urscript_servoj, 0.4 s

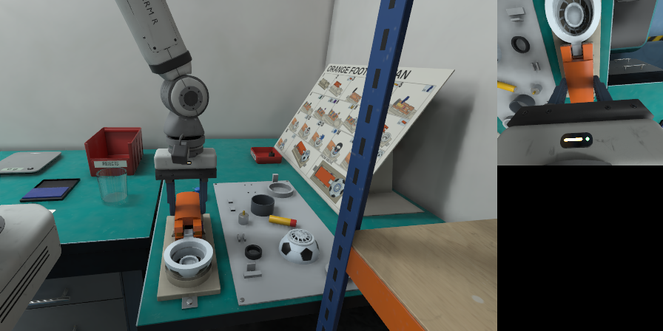R joints 73 22 134 0 24 -73, 168 -351 73, 0 0 -100, 0 100 0, 48. Torso joints 495. Base. Camera -334 -360 359, 91 -20 -36, -20 -98 5
servoj([1.2714, 0.3785, 2.3471, -0.0072, 0.4152, -1.2694])
rq_move(144)
set_torso([0.495])
set_base([0.000, 0.000, 0.0000])

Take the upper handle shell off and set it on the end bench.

servoj([1.1529, 0.3388, 2.2895, -0.0066, 0.5114, -1.1518])
rq_move(165)
set_base([0.000, 0.000, -0.0004])
